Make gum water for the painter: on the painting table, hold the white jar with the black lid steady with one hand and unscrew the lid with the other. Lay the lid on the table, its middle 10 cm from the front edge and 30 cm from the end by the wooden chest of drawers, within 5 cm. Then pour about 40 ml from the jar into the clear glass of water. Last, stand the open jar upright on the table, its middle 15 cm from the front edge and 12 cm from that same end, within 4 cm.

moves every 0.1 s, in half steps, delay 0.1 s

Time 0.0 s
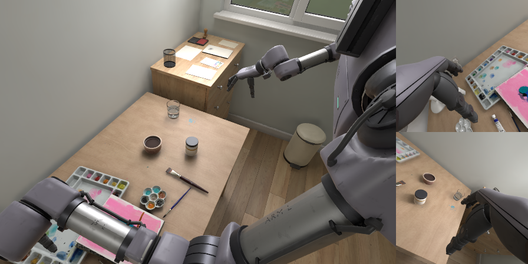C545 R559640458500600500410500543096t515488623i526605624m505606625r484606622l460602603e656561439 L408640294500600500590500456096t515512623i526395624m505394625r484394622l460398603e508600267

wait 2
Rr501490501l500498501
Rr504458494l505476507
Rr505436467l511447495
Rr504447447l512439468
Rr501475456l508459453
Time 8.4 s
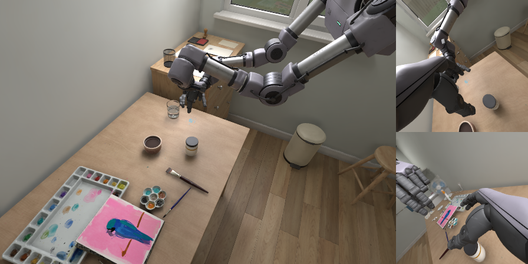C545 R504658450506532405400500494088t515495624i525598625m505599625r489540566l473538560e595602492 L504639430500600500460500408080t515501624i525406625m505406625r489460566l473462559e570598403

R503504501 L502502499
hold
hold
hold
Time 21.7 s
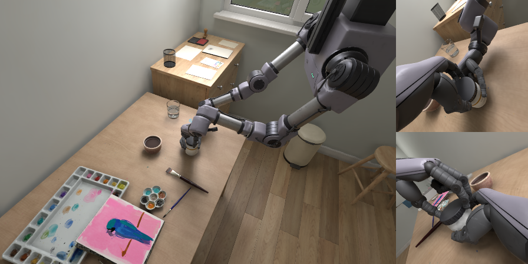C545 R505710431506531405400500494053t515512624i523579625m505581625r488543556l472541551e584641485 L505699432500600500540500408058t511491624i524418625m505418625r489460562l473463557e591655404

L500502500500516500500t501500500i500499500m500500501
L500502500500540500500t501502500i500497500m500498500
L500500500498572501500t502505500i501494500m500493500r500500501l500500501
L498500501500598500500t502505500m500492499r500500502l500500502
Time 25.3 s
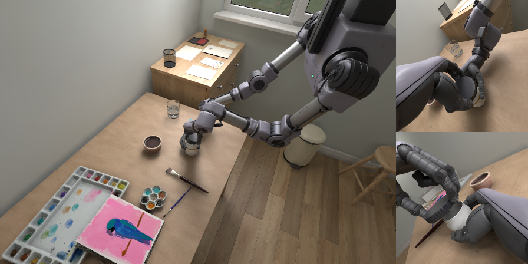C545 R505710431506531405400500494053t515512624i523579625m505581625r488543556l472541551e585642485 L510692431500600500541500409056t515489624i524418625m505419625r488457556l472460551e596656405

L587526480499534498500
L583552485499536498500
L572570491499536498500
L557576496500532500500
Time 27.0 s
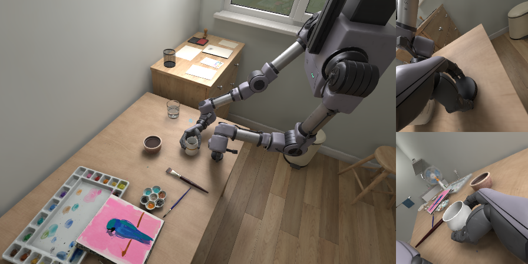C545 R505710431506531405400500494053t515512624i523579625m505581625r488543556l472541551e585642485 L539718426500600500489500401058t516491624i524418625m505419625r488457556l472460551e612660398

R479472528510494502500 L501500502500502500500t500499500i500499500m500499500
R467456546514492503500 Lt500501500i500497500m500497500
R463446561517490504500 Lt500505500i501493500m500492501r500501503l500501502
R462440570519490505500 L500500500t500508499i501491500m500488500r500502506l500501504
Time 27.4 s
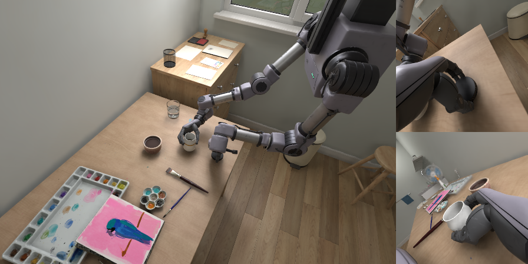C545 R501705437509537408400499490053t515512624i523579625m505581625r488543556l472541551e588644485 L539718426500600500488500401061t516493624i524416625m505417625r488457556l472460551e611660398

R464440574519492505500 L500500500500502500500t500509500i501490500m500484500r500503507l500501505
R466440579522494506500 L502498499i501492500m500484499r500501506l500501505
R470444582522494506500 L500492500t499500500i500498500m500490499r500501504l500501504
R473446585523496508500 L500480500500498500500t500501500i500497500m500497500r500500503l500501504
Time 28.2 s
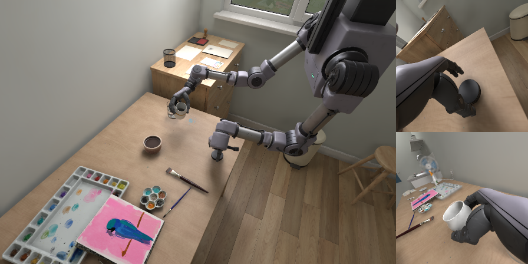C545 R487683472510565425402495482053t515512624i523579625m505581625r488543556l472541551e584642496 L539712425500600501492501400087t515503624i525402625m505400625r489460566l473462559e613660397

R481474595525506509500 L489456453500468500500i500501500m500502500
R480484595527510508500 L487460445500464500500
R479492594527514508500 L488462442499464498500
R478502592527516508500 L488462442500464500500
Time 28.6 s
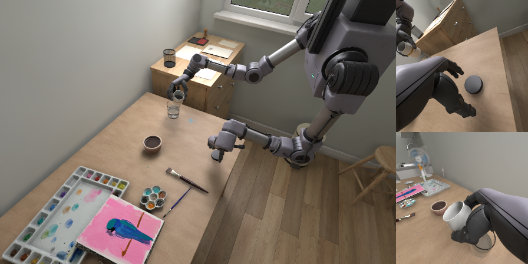C545 R483678493502579438401491485053t515512624i523579625m505581625r488543556l472541551e583640505 L537702416500600501514501401085t515503624i525403625m505403625r489460566l473462559e617661387

R476512588527518508500 L488464442500464500500
R477518573525518507500 L488466440500466500500
R477522559519516505500 L488464440500466500500
R479520543516514502500 L487466443500466500500
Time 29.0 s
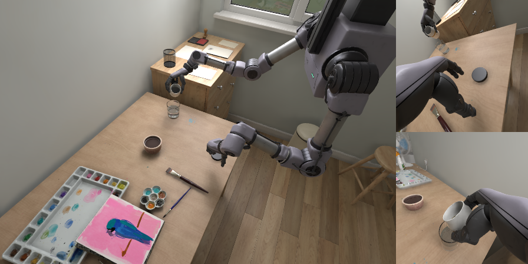C545 R477680512491589454401488496053t515512624i523579625m505581625r488543556l472541551e582638509 L535695403500600500539500408085t515503624i525404626m505403625r489460566l473462559e620660371

R484518533512512502500 L488470451500468500500
R489510515507506501500 L492474460500474500500
L493478468500480500500
L497490482500490500500
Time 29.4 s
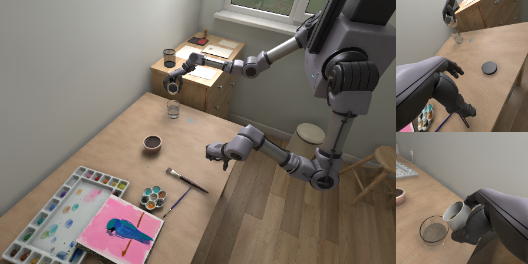C545 R473684519486592463401486502053t515512624i523579625m505581625r488543556l472541551e579636510 L533688392500600501559500420085t515503624i525404626m505403625r489460566l473462559e622656355

hold
L500500500
hold
R500500500503500501500
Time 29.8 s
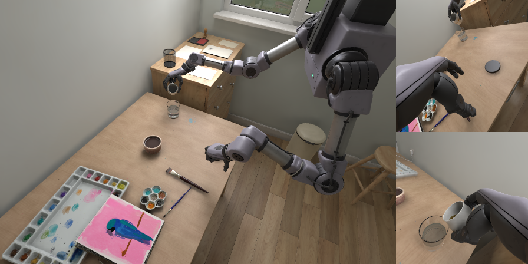C545 R473684519486592463401486502053t515512624i523579625m505581625r488543556l472541551e579636510 L532686390500600501563500422085t515503624i525404626m505403625r489460566l473462559e623654351

R501508497509502501500
R502516495515502500500
R502522490522502501500
R502522490525500502500
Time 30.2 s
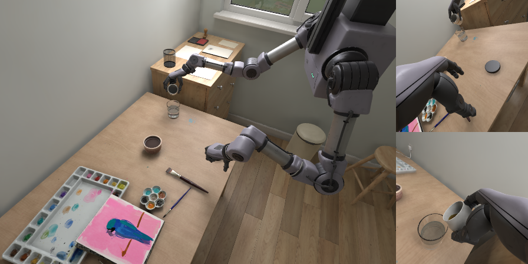C545 R474686519486594469401486502053t515512624i523579625m505581625r488543556l472541551e580637508 L532686390500600501563500422085t515503624i525404626m505403625r489460566l473462559e623654351

R505524491524500501500
R504520494520502500500
R500512496518502501500t504548484i498474494m500474492
R500502496516500502500
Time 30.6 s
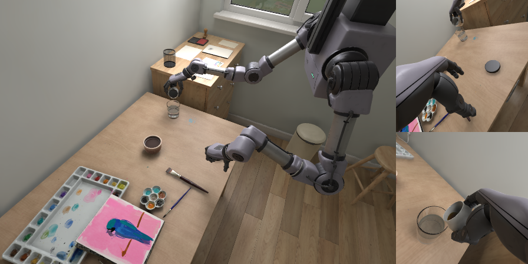C545 R474691518484598485401484500053t515512624i523579625m505581625r488543556l472541551e582640502 L532686390500600501563500422085t515503624i525404626m505403625r489460566l473462559e623654351

R498496496515500500500
R498496496515500500500
R499496498513500501500t506547485m500474493
R501496497513500501500
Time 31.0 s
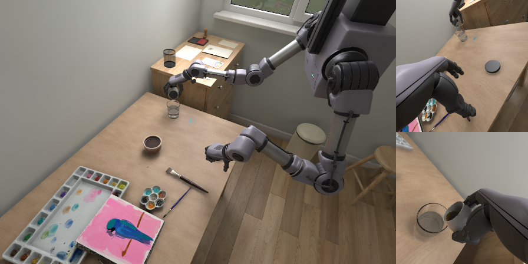C545 R474691517484599496401484499053t513512624i523579625m505581625r488543556l472541551e583641498 L532686390500600501563500422085t515503624i525404626m505403625r489460566l473462559e623654351

R501498497513500501500t505546486i498475495
R500498496513500501500
R501498497513500501500t505545487i498476495m500475493
R499496498513500501500t505544487
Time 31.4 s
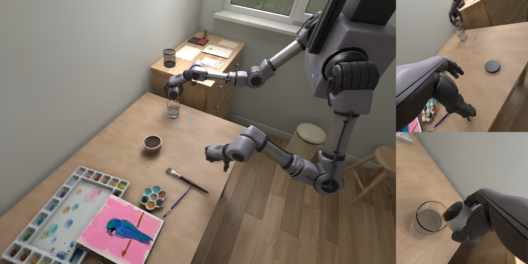C545 R475691517483598506401483497053t513512624i523578625m505581626r488543556l472541551e584642495 L532686390500600501563500422085t515503624i525404626m505403625r489460566l473462559e623654351

R499496498513500501500t505543488m500476493
R498498496513500501500i498477495
R501500497509500501500
hold
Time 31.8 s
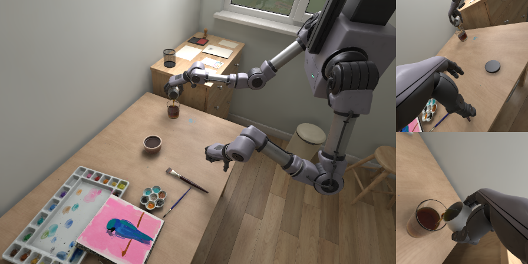C545 R474690517482597516402483495053t513511624i523578625m505580626r488543556l472541551e584642492 L532686390500600501563500422085t515503624i525404626m505403625r489460566l473462559e623654351

hold
hold
Rt505542488
hold
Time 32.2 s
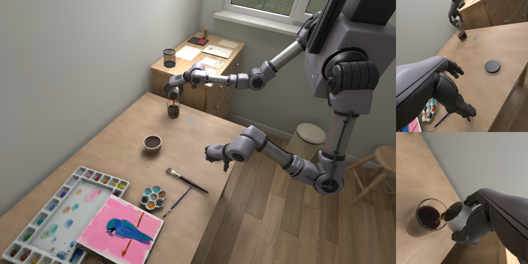C545 R475690517482597517402483495053t513511624i523578625m505580626r488543556l472541551e584642491 L532686390500600501563500422085t515503624i525404626m505403625r489460566l473462559e623654351

hold
hold
hold
hold
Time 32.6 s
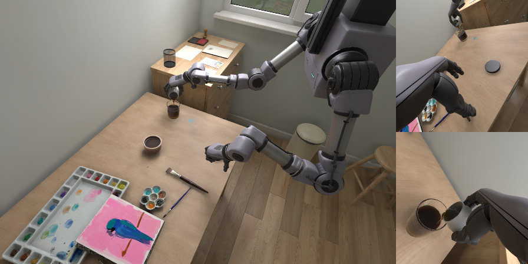C545 R475690517482597517402483495053t514511624i523578625m505580626r488543556l472541551e584642491 L532686390500600501563500422085t515503624i525404626m505403625r489460566l473462559e623654351

hold
hold
hold
hold
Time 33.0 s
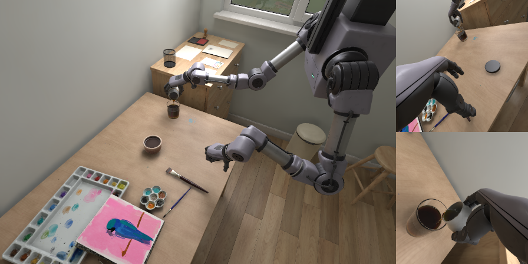C545 R475690517482597517402483495053t514511624i523578625m505580626r488543556l472541551e584642491 L532686390500600501563500422085t515503624i525404626m505403625r489460566l473462559e623654351

hold
hold
hold
hold
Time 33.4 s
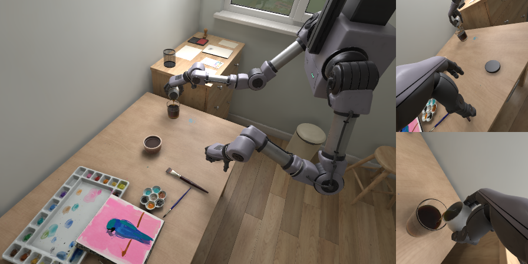C545 R475690517482597517402483495053t514511624i523578625m505580626r488543556l472541551e584642491 L532686390500600501563500422085t515503624i525404626m505403625r489460566l473462559e623654351

hold
hold
hold
hold
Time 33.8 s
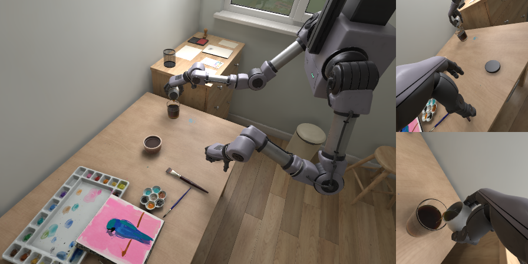C545 R475690517482597517402483495053t514511624i523578625m505580626r488543556l472541551e584642491 L532686390500600501563500422085t515503624i525404626m505403625r489460566l473462559e623654351

R498500501498500501500
R499500503487500499500
R500502506475500498500
R499502509469500498500
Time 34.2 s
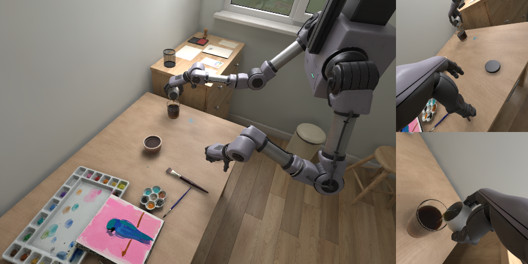C545 R475691517482598513402483496053t514511624i523578625m505580626r488543556l472541551e584642492 L532686390500600501563500422085t515503624i525404626m505403625r489460566l473462559e623654351

R498502510464500498500
R499496509462500498500
R505486511461500499500
R528474510461502499500
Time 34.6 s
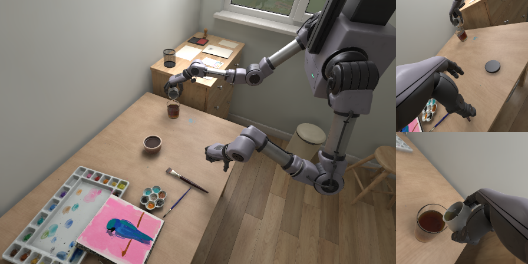C545 R474691518484598489401484500053t514511624i523578625m505580626r488543556l472541551e582640500 L532686390500600501563500422085t515503624i525404626m505403625r489460566l473462559e623654351

R556466504462502498500
R583472487463504500500
R596480470465506500500
R599492456465504500500
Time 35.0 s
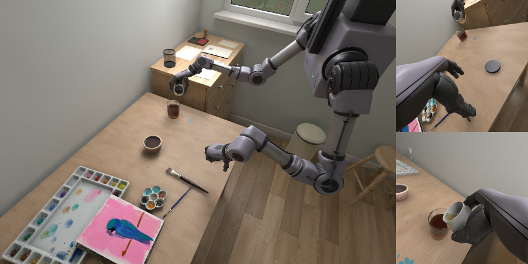C545 R485685517484591462401485506053t514511624i523578625m505580626r488543556l472541551e593647508 L532686390500600501563500422085t515503624i525404626m505403625r489460566l473462559e623654351

R596500449465504500500
R592510440466504501500t504542488
R586518437468504501500
R584526432470504500500
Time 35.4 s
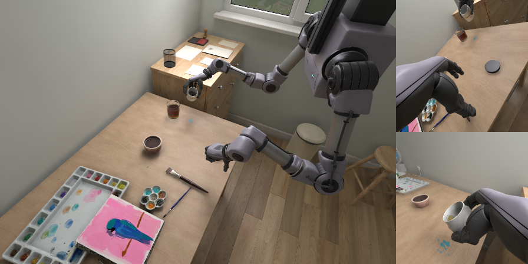C545 R505684506482580442402487513053t514511624i523578625m505580626r488543556l472541551e614657506 L532686390501600501563500422085t515503624i525404626m505403625r489460566l473462559e623654351

R580530432470504500500
R577536431470504500500
R575542431470504500500
R572546433470506500500
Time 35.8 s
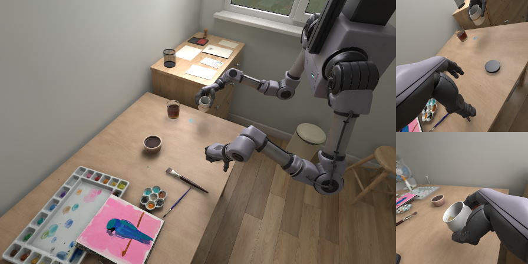C545 R523689491480565427402491519053t513511624i523578625m505580626r488543556l472541551e634661499 L532686390501600501563500422085t515503624i525404626m505403625r489460566l473462559e623654351

R569550436470506502500
R566554442470504502500
R561554450472504501500
R551550461474504500500
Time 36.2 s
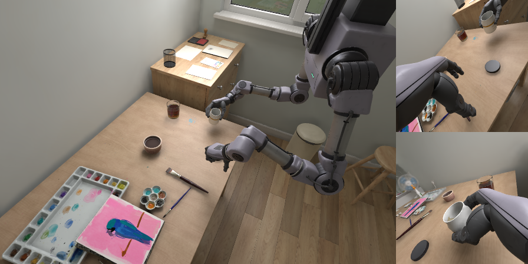C545 R538699477476547415403496524053t513511624i523578625m505580626r488543556l472541551e649660492 L532686390501600501563500422085t515503624i525404626m505403625r489460566l473462559e623654351

R538542471478502500500 L498500501
R523536484487500499500
R512528493493500499500
R504514498
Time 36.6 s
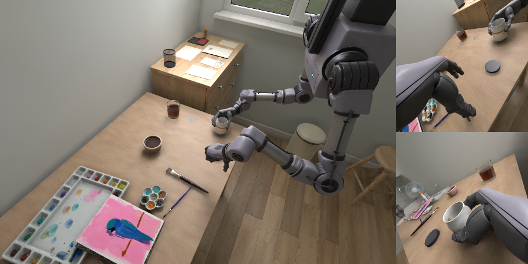C545 R546708470475534409404500527053t513511624i523578625m505580626r488543556l472541551e654660492 L532686390500600501563500422085t515503624i525404626m505403625r489460566l473462559e622654352

hold
hold
hold
Rt502525496i499487498m500487497
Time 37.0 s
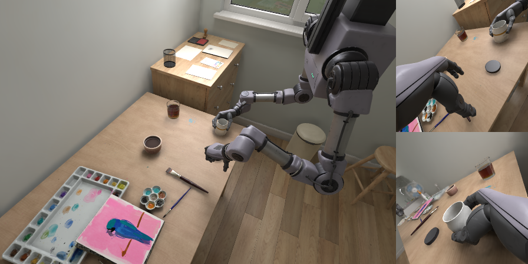C545 R547710470475532409404500527053t514511624i523578625m505580626r488543556l472541551e654660492 L532686390500600501563500422085t515503624i525404626m505403625r489460566l473462559e622654352

Rt500502500i500499500m500499500
Rt500499500i500501500m500501500
hold
Rt500501500i500501500m500501500
